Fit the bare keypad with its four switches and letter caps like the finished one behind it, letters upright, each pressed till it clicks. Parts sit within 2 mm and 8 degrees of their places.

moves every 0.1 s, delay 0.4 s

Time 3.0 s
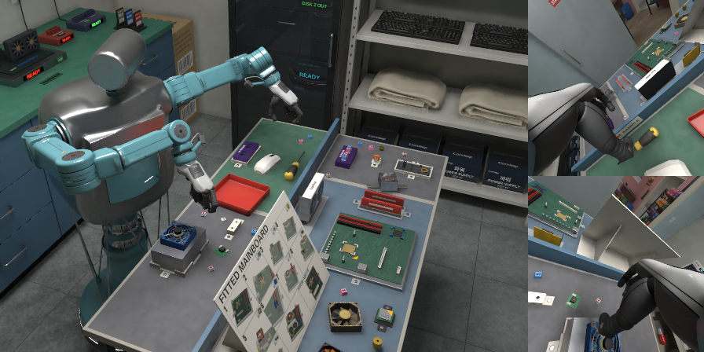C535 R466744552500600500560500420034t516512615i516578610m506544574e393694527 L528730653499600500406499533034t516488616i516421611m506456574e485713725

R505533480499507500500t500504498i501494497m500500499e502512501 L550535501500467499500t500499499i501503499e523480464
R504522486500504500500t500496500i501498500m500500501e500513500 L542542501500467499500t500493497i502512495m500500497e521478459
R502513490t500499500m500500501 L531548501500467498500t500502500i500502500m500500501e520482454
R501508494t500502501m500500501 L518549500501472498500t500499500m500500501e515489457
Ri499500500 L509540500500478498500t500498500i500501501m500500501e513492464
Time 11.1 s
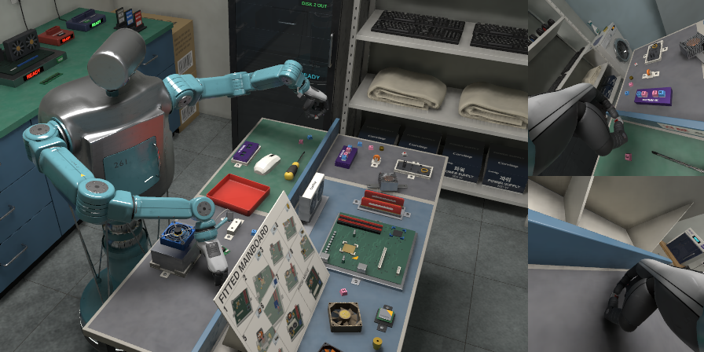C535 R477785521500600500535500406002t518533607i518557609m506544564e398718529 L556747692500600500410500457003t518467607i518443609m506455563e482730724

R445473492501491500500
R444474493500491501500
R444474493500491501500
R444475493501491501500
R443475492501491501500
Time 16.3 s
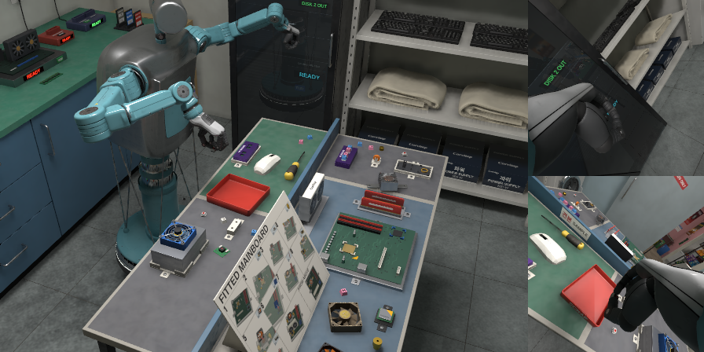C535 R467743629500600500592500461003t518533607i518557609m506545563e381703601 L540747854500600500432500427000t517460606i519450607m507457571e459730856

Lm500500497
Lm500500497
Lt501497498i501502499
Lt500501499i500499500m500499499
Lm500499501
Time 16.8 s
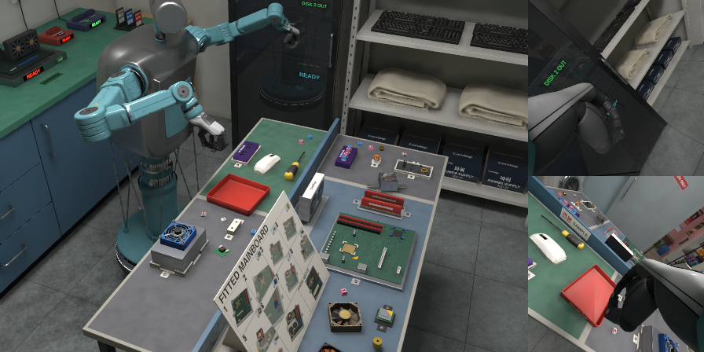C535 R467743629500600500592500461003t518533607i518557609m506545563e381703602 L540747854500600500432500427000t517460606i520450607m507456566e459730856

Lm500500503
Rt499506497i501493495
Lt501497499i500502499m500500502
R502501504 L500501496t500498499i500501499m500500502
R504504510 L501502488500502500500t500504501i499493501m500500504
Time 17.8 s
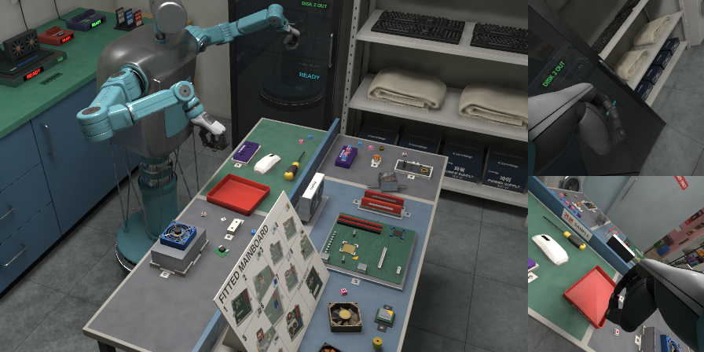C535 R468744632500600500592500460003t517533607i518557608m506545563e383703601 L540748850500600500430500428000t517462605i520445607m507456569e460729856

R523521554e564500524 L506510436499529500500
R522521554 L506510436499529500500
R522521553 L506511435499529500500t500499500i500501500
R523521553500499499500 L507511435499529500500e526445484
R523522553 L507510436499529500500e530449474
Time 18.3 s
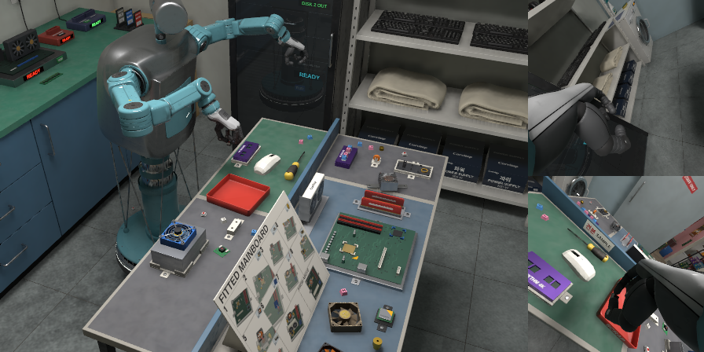C535 R480754659500600500592500461003t517533607i518557608m506545563e412701606 L544753819500600501406500467015t517474607i518432608m506456574e464723856

R520522547 L506511435498530501500e533456465
R515521536 L506510434498530501500e533466461
R509517523 L506510434499529500500
R505513514 L506510434499529500500
R503508507 L507510435498529500500
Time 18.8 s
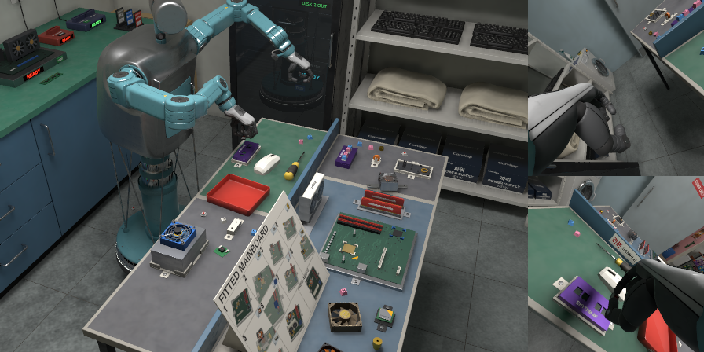C535 R491766687500600500592500462003t517533607i518557608m506545563e442706626 L547758786500600502402500518014t517473607i517432608m506456574e477697848

R502504503t501506497i501494497 L507510435498529500500
L507511435499529499500
L507513435499529499500
L506516443498526500500
L504517457498520500500
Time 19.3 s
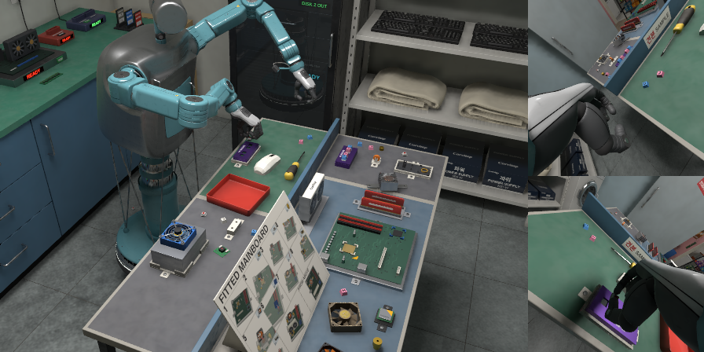C535 R495773697500600500592500462003t517533607i518557608m506545563e451711637 L550764752499600501425499566014t517473607i517432608m506456574e495685824

L503516471499513500500
L502513483e504509482
L501509491
L501503496499500499500
L500501499
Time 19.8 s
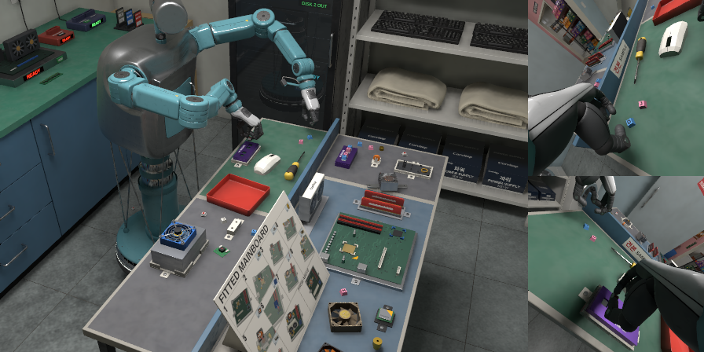C535 R495773697500600500592500462003t517533607i518557608m506545563e451712637 L553771725499600501458499591014t517473607i517432608m506456574e507697802

hold
hold
hold
R499505500
R499510500500499501500
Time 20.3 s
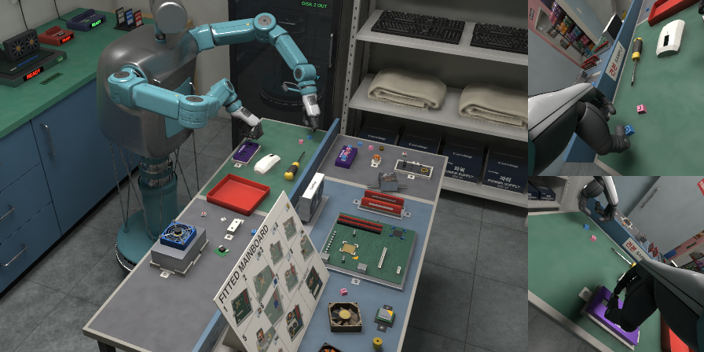C535 R495773697500600500592500462003t517533607i518557608m506545563e451712637 L554775720500600500463500593014t517473607i517432608m506456574e508700797

R499512500
R500510500
R500508500500501501500
R500506500501502502500
R500504500501503502500
R499505499501503503500
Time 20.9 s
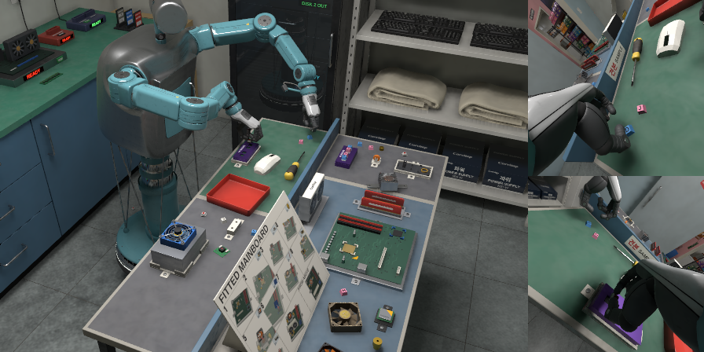C535 R495777697499600500593501463003t517533607i518557608m506545563e451713637 L554775720500600500463500593014t517473607i517432608m506456574e508700797

R499506499501502503500
R498507499501501503500
R498507499501500502500
hold
R497506499
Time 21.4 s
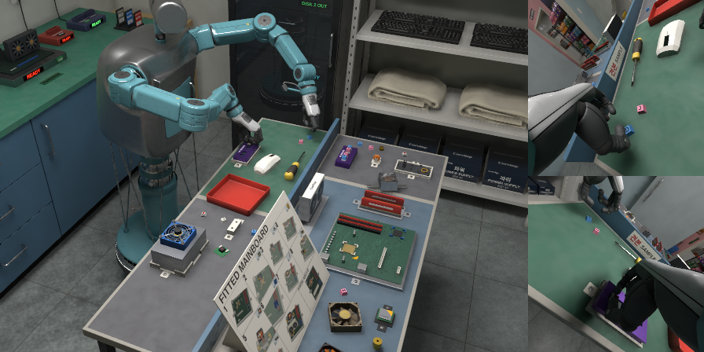C535 R495779697497600501591504459003t517533607i518557608m506545563e451715638 L554774720500600500463500593014t517473607i517432608m506456574e508700797

hold
R497505499
R499502500499499499500
R500499500498498497500
R500498500498498497500
R500498500499498498500
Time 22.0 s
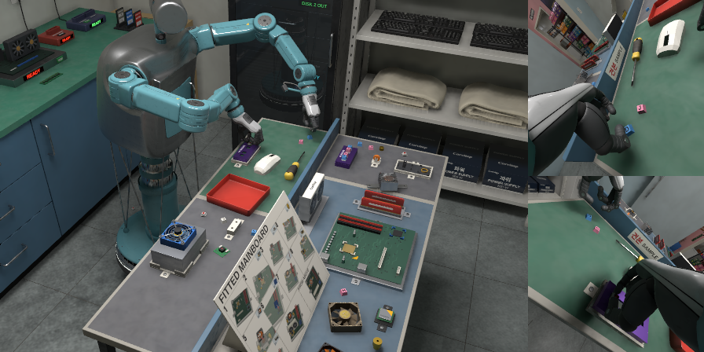C535 R495780697495600503591506459003t518534606i518558607m506545563e451715638 L554775720500600500463500593014t517473607i517432608m506456574e508700797

R500501500500500500500
R500504500501502502500
R500506500502502503500
R499507500501501503500
R499507499501501502500
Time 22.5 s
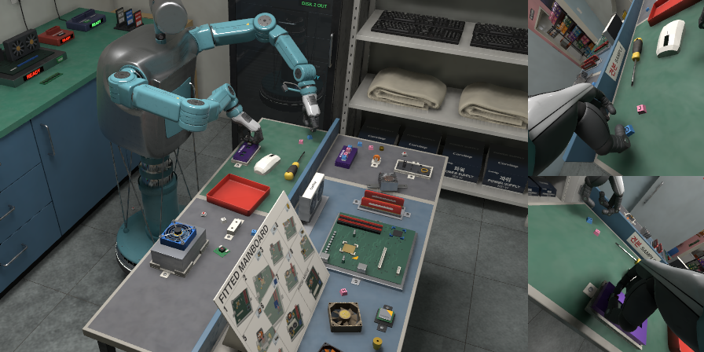C535 R495779697498600500592502461003t517533607i518557608m506545563e451715638 L554775720500600500463500593014t517473607i517432608m506456574e508700797

hold
R499506500500500501500t501507496i501495499
hold
Rt501509495i501493498
R499508500t501513493i501490496
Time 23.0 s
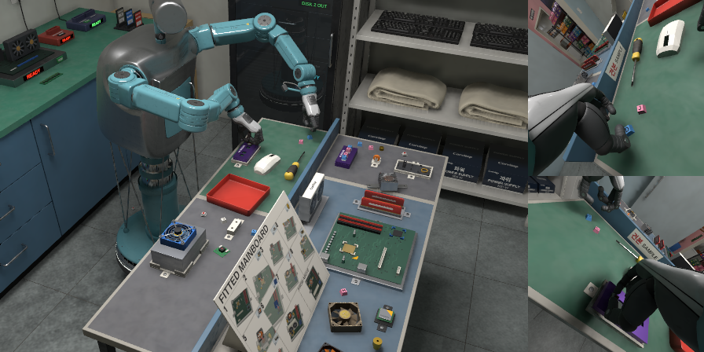C535 R495780697495600503591506459003t517533607i519557607m506545563e451715638 L554774720500600500463500593014t517473607i517432608m506456574e508700797

R498510499t501514492i502488495
R498511499
R497513499
R497514499t501514493i502487494
R497515499
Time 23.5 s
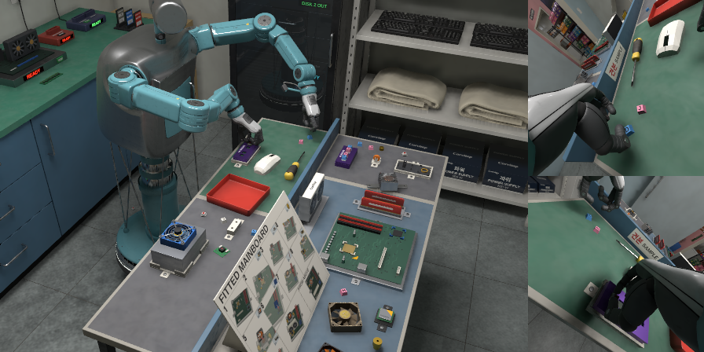C535 R495780697495600503591506459003t517533607i518557607m506545563e451715638 L554774720500600500463500593014t517473607i517432608m506456574e508700797

R497514500
hold
hold
R499506501498498499500t500507498i498493497 L502505500500501500500e500500498
R500499501497497496500t501500500i500499500 L503509501500503500500e501499493
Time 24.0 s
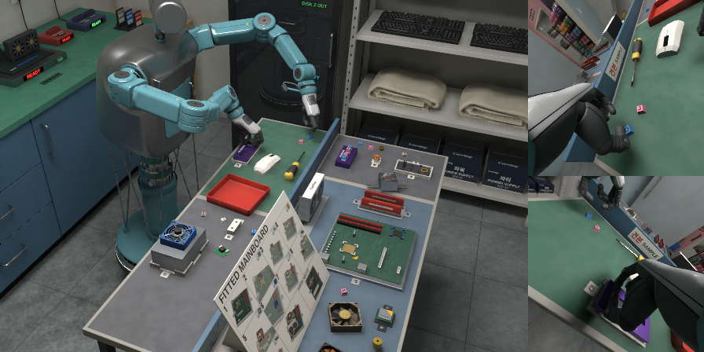C535 R495781696496600503591505459002t519534605i523558607m506545563e451716637 L554774720500600500463500593014t517473607i517432608m506456574e508700797

R501498501t500499500i500501500 L502509502e501499494
Rt501498500i501502499 L500504501500501500500
Rt500497501i501503500
Rt499495500i499507500m500499503
R500500500t499497500i497506501m500500506
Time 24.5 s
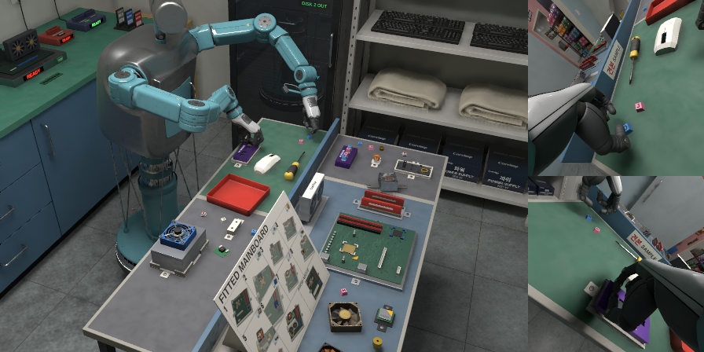C535 R495780697499600500592501460002t518534606i522557608m506545563e451716638 L554777720500600500465500594014t517473607i517432608m506456574e508700796

Rt499498500i496505501m500500506
Rm500500506 L500499501
R500500500500500499500i498501500m500500505 L501492502500499500500
R500500501i498500499m500500504 L501482504500497500500
L500466507500490500500
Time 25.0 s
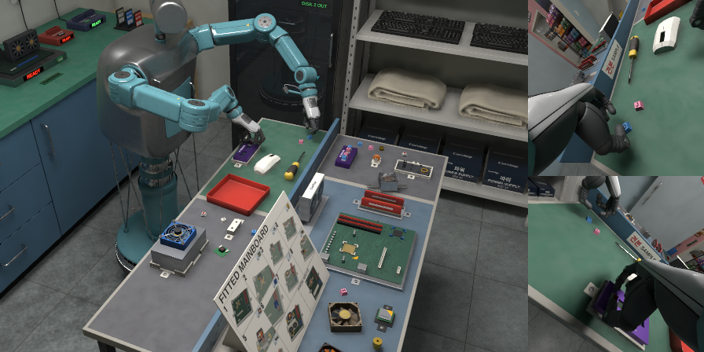C535 R495780697499600500592501461010t518529606i521564608m506544567e452715638 L554777720500600500465500594014t517473607i517432608m506456574e508700795

Ri499500500 L500455509500484500500
Rm500500501 L500465507500488500500
R500499500 L500484503
R500493499
R499484497500502500500
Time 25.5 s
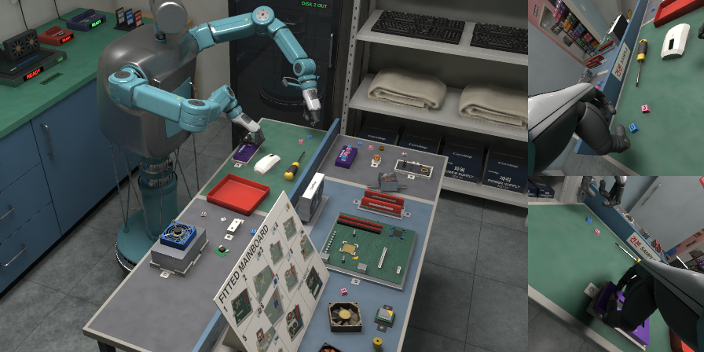C535 R495780697500600500592500461011t518528606i518565607m506544573e452716638 L554767723500600500456500590014t517473607i517432608m506456574e507693797

R494474484500510499500
R488471469500517500500
R484479455500520500500 L500500500
R481490447500521500500
R479497444500522500500
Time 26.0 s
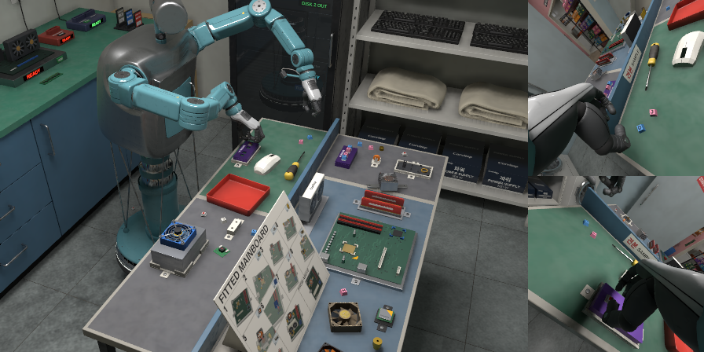C535 R495775696500600500591500458011t518528606i518566608m506544574e451714637 L554760724500600500450500586014t517473607i517432608m506456574e504684799

R479499444499522501500
R479500444499522501500e468492472
R479500444500522501500e466488475
R479500444500522500500e465493478
R480501445500521500500
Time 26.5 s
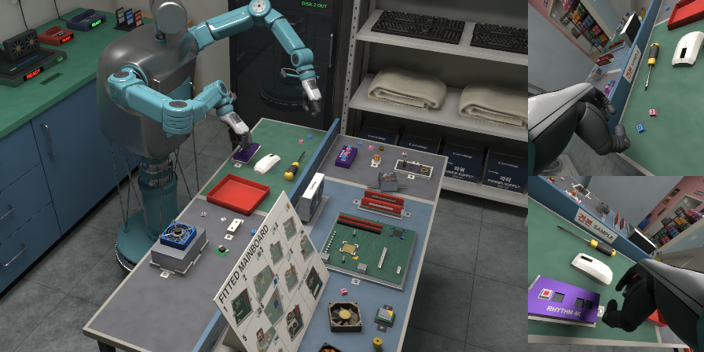C535 R487768673501600501572499430011t518528606i518566608m506544574e440709623 L554760724500600500450500586014t517473607i517432608m506456574e504684799

R480501444499521500500
R480500444499522501500
R479500444500522501500
R479500444500521500500
R479502444499521500500
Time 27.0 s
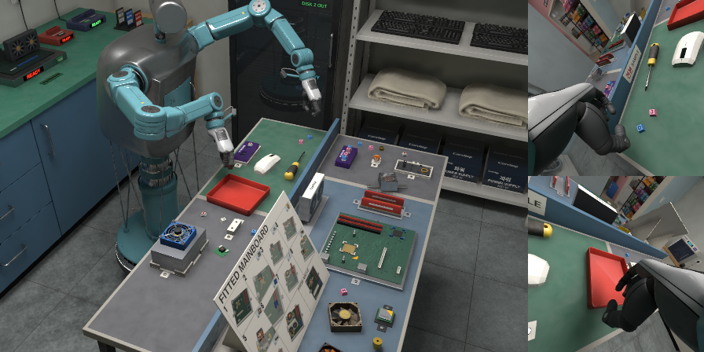C535 R475768640501600501535500406011t518528606i518566608m506544574e421706610 L554760724500600500450500586014t517473607i517432608m506456574e504684799

R480505446499521500500
R484509457500517500500
R489511469500512500500
R493511480499506500500
R496510489499502500500
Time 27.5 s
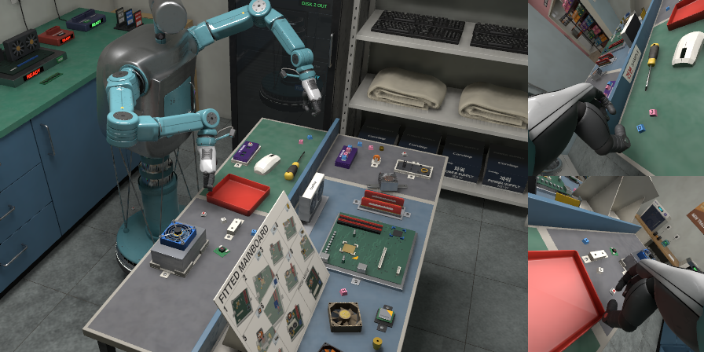C535 R464768610500600500495500400011t518528606i518566608m506544574e402708603 L554760724500600500450500586014t517473607i517432608m506456574e504684799

R499506496
hold
hold
R500500500
hold
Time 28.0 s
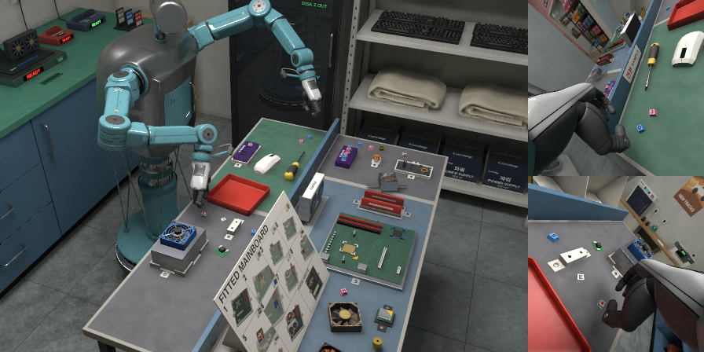C535 R459774597501600500480500402011t518528606i518566608m506544574e396710602 L554760724500600500450500586014t517473607i517432608m506456574e504684799

hold
L500500501
L501498507501499500500
L504495518503497499500e497497511
Re501497500 L506492530504495499500
L506489542506494499500
L506486553507492499500e486488531
L504486562507489500500e482490538
L500487569507487501500e479493542
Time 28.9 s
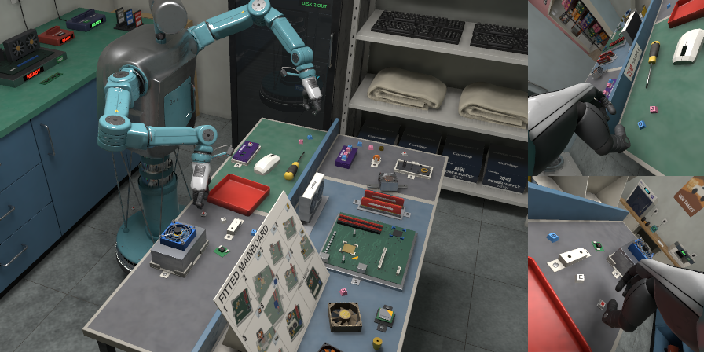C535 R459774597501600500480500402011t518528606i518566608m506544574e396710602 L555759728501600502448499585014t517473607i517432608m506456574e503684801

L494489572508486501500e475498546
L487492572507485502500
L481497568505485502500
L476503561504485503500e468516545
L473508550503485503500e470527542
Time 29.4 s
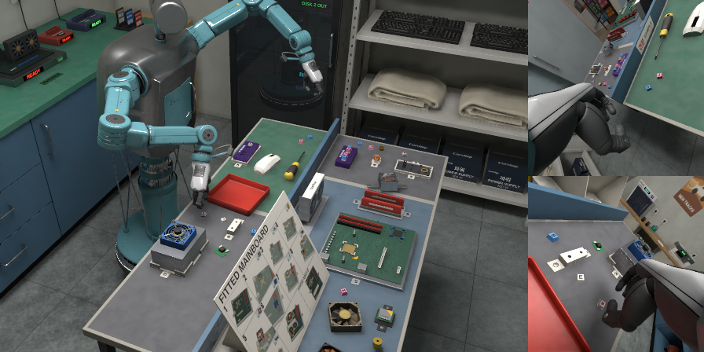C535 R459774597501600500480500402011t518528606i518566608m506544574e396709602 L557753753500599511436491576014t517473607i517432608m506456574e495679819

L471513537501486503500
L471516523499489502500
L473517509498491501500
L476515496497492500500
L480512486496494499500
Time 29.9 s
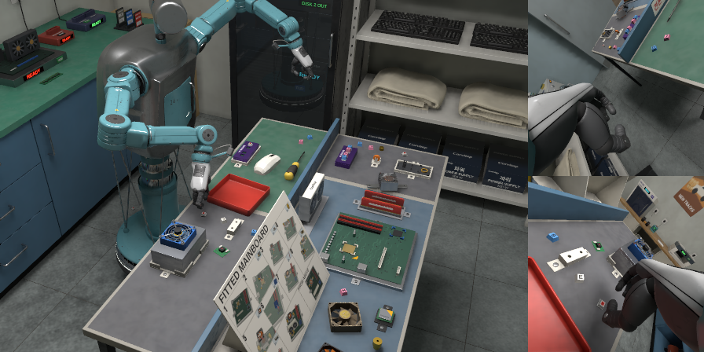C535 R459774597501600500480500402011t518528606i518566608m506544574e396710602 L547752789492598519419483556014t517473607i517432608m506456574e479686843

L483509478496496498500e499541501
L486505473496498496500e504535495
L489499470495499495500e507534491
L491496471495499495500e508532489
L492495474495500496500e509527487
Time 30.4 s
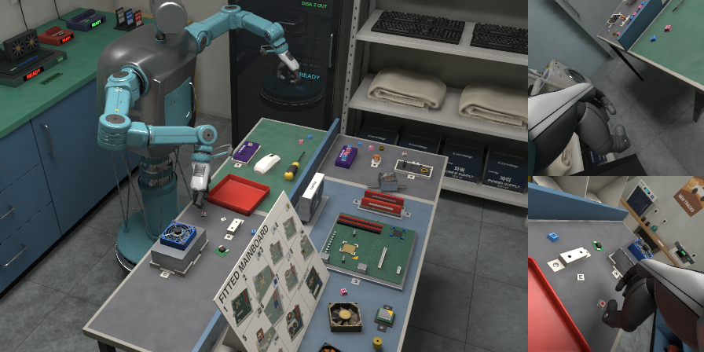C535 R459774597501600500480500402011t518528606i518566608m506544574e396709602 L532760793488599512410485540014t517473607i517432608m506456574e470712854

L494494477496500496500e508519490
L496495483497500497500e507513491
L498496489498500498500
hold
L500500499
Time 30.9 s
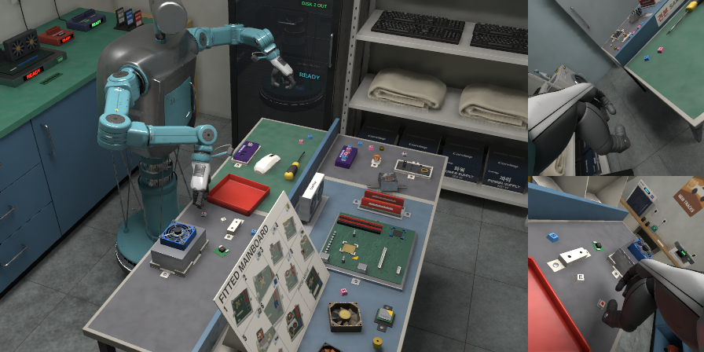C535 R459774597501600500480500402011t518528606i518566608m506544574e396709602 L527760779496600504408494539014t517473607i517432608m506456574e474729849

L500500500
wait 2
R500503500 L502501496500501499500
R500508500 L506502490
R500516499500499501500 L513505477500507500500
R499524499500498501500 L521507463500517500500
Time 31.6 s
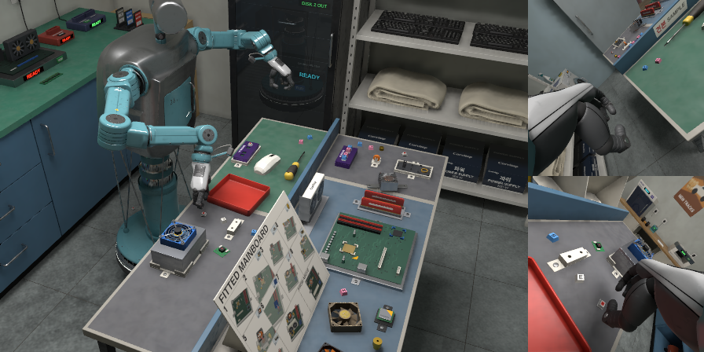C535 R459774597501600500480500402011t518528606i518566608m506544574e396709602 L526758773500600500408500539014t517473607i517432608m506456574e476733846

R500524500 L526509453500524500500
R500519500 L527510450500526500500
R500512500 L528510449500526500500
L529510449499526500500
R500502500 L528512450499526499500
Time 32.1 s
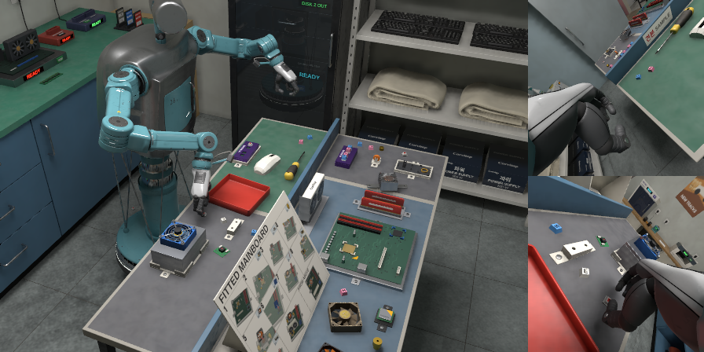C535 R459782597499600500482500402011t518528606i518566608m506544574e397711602 L533760761500600500416500554014t517473607i517432608m506456574e483740837

L528515451499526499500
L524516457500523499500
L518517468500517500500
L511516480499510500500
L507513489499504499500
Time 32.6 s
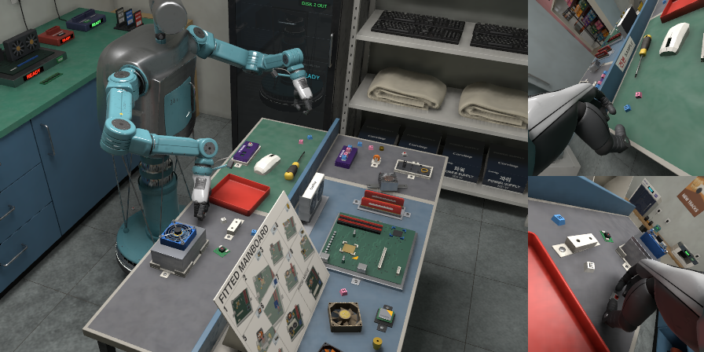C535 R459786597500600500482500402011t518528606i518566608m506544574e398714602 L548766734500600500451500587014t517473607i517432608m506456574e497745811

L504508495
hold
L500501500500500500500
hold
L500500500
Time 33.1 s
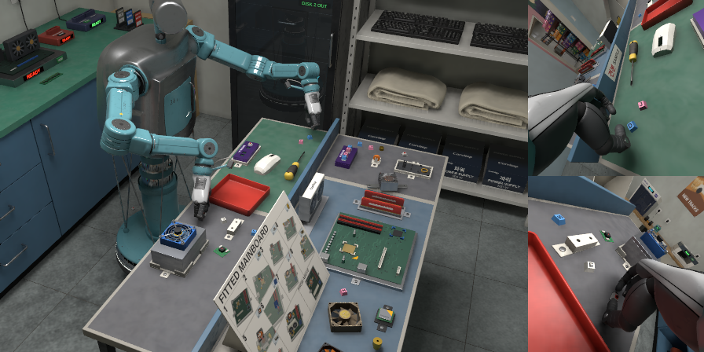C535 R459786597500600500482500402011t518528606i518566608m506544574e398714602 L555774721500600500471500596014t517473607i517432608m506456574e502743793

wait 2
Rt500503500i500497500
Rt500505500i500495500
hold
Ri501495500
Ri501495500
Rt500501500i501495500
Rt500502500i500497500
